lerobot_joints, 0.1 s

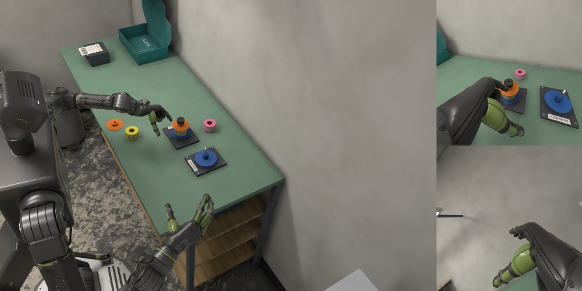R joints 3 34 34 125 -79 48 -143, 417 -285 408, 33 94 3, 86 -32 40, 96, tips 15 -12 123, 21 106 124, 4 106 125, -13 107 122, -28 104 102. L joints 16 60 -20 121 29 -69 96, 501 315 137, 39 -40 -83, -72 -70 0, 60, tips 15 4 125, 15 -98 125, 6 -44 74, -10 -40 66, -21 -39 59. Torso joints 451. Base. Camera 228 -889 1301, 28 63 -72, 94 -35 6
{"right_j1.pos": 2.8, "right_j2.pos": 33.6, "right_j3.pos": 34.0, "right_j4.pos": 125.2, "right_j5.pos": -79.1, "right_j6.pos": 47.6, "right_j7.pos": -143.1, "right_grip.pos": 100, "right_thumb_x.pos": 15.0, "right_thumb_y.pos": -12.1, "right_thumb_z.pos": 123.1, "right_index_x.pos": 21.1, "right_index_y.pos": 105.7, "right_index_z.pos": 124.2, "right_middle_x.pos": 4.0, "right_middle_y.pos": 106.4, "right_middle_z.pos": 125.3, "right_ring_x.pos": -12.5, "right_ring_y.pos": 106.8, "right_ring_z.pos": 121.6, "right_little_x.pos": -28.1, "right_little_y.pos": 104.4, "right_little_z.pos": 102.2, "left_j1.pos": 15.5, "left_j2.pos": 59.8, "left_j3.pos": -20.0, "left_j4.pos": 121.3, "left_j5.pos": 28.6, "left_j6.pos": -68.8, "left_j7.pos": 96.2, "left_grip.pos": 63, "left_thumb_x.pos": 15.2, "left_thumb_y.pos": 4.5, "left_thumb_z.pos": 124.5, "left_index_x.pos": 14.8, "left_index_y.pos": -98.2, "left_index_z.pos": 125.4, "left_middle_x.pos": 6.3, "left_middle_y.pos": -43.7, "left_middle_z.pos": 74.4, "left_ring_x.pos": -9.8, "left_ring_y.pos": -40.3, "left_ring_z.pos": 65.8, "left_little_x.pos": -21.0, "left_little_y.pos": -39.1, "left_little_z.pos": 59.4, "t1.pos": 451.1, "forward.pos": 0.0, "left.pos": 0.0, "turn_left.pos": 0.0}

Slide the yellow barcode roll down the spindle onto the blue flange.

{"right_j1.pos": 2.8, "right_j2.pos": 33.6, "right_j3.pos": 33.9, "right_j4.pos": 125.1, "right_j5.pos": -79.1, "right_j6.pos": 47.6, "right_j7.pos": -143.1, "right_grip.pos": 100, "right_thumb_x.pos": 14.9, "right_thumb_y.pos": -12.0, "right_thumb_z.pos": 123.1, "right_index_x.pos": 21.1, "right_index_y.pos": 105.6, "right_index_z.pos": 124.3, "right_middle_x.pos": 3.9, "right_middle_y.pos": 106.3, "right_middle_z.pos": 125.3, "right_ring_x.pos": -12.6, "right_ring_y.pos": 106.7, "right_ring_z.pos": 121.6, "right_little_x.pos": -28.2, "right_little_y.pos": 104.3, "right_little_z.pos": 102.2, "left_j1.pos": 1.8, "left_j2.pos": 69.7, "left_j3.pos": -11.5, "left_j4.pos": 125.0, "left_j5.pos": 30.9, "left_j6.pos": -61.3, "left_j7.pos": 100.7, "left_grip.pos": 63, "left_thumb_x.pos": 15.3, "left_thumb_y.pos": 4.4, "left_thumb_z.pos": 124.5, "left_index_x.pos": 14.9, "left_index_y.pos": -98.2, "left_index_z.pos": 125.5, "left_middle_x.pos": 6.3, "left_middle_y.pos": -43.7, "left_middle_z.pos": 74.5, "left_ring_x.pos": -9.9, "left_ring_y.pos": -40.2, "left_ring_z.pos": 65.8, "left_little_x.pos": -20.7, "left_little_y.pos": -39.2, "left_little_z.pos": 59.5, "t1.pos": 451.2, "forward.pos": 0.2, "left.pos": -0.2, "turn_left.pos": 0.0}
